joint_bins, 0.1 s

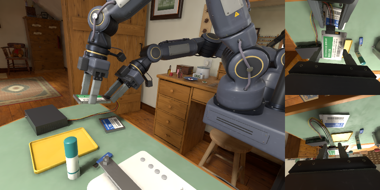R joints -50 98 48 35 -50 34 -16, 328 506 106, 1 75 -67, -100 0 -1, 36. L joints 37 21 -17 94 -22 41 51, 319 588 125, 0 25 -97, -100 1 0, 69. Torso joints 505. Camera -132 727 294, 74 -58 -33, -60 -80 7

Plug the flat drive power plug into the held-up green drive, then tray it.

129 126 126 131 127 126 130 106 128 128 128 127 128 128 127 138 128
